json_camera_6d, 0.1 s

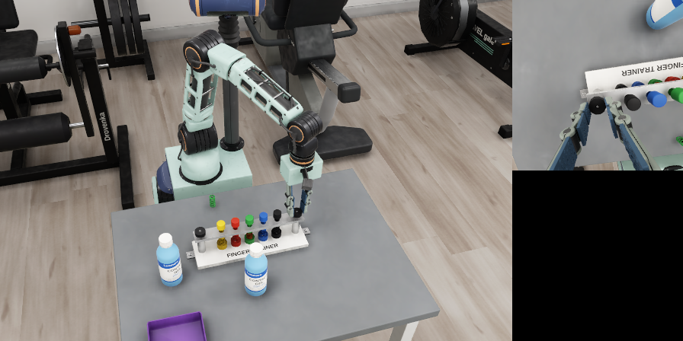R 115 102 1418, -1 74 67, -93 24 -28, 28. Base. Camera 2034, 1 -74 -67
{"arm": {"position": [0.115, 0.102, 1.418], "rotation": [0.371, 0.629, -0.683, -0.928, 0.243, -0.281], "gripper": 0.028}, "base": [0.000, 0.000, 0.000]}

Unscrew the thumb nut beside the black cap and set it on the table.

{"arm": {"position": [0.115, 0.104, 1.416], "rotation": [0.578, 0.548, -0.604, -0.816, 0.382, -0.434], "gripper": 0.018}, "base": [0.000, 0.000, 0.000]}
